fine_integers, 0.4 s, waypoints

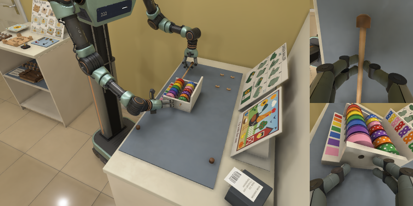R 483 -3 40, 13 88 -45, 86 13 49, 41, tips 0 -29 145, 12 29 147, -12 29 147. L 376 379 55, 0 1 -100, 96 27 0, 3, tips 0 9 145, 12 -11 146, -12 -11 146. Base. Camera 985 -690 782, -49 57 -66, 76 65 0
48306,-347,3966,-12705,-19967,-13250,4113,0,-2940,14519,1151,2865,14653,-1152,2901,14686,37552,37867,5541,-18931,-24942,-150,334,0,947,14456,1152,-1087,14598,-1152,-1107,14580,0,0,0

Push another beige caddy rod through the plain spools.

48265,-162,3985,-12685,-19974,-13240,4122,0,-2952,14519,1151,2870,14670,-1151,2890,14693,38103,36048,5516,-18937,-24945,-138,0,0,-1364,13150,1151,1037,13558,-1152,950,13602,3,29,4
